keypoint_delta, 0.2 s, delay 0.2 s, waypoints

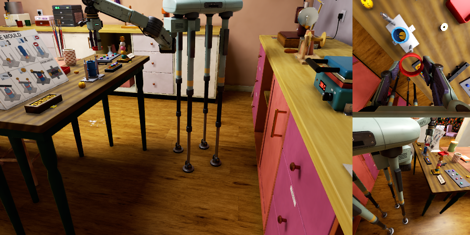R -460 245 1468, 0 100 1, -64 -1 76, 55. Base. Camera 1285, 0 43 90, 100 1 0

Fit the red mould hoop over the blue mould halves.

R476525436492500505504500491 B500500500
